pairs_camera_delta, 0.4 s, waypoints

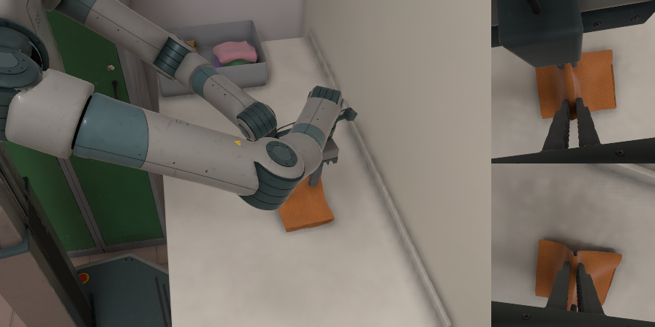R 177 40 1261, -1 68 73, 31 70 -65, 12. L 98 59 1244, 28 59 76, 31 69 -65, 12. Base. Camera 1029, -1 -68 -73

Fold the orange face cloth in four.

R: position x=+4 y=-46 z=-56 rotation rx=+4.8 ry=+8.4 rz=+11.0 grip=-5 | L: position x=+0 y=-60 z=-42 rotation rx=+5.4 ry=+8.4 rz=+11.0 grip=-6 | base forward=+0 left=+0 turn_left=+0.1
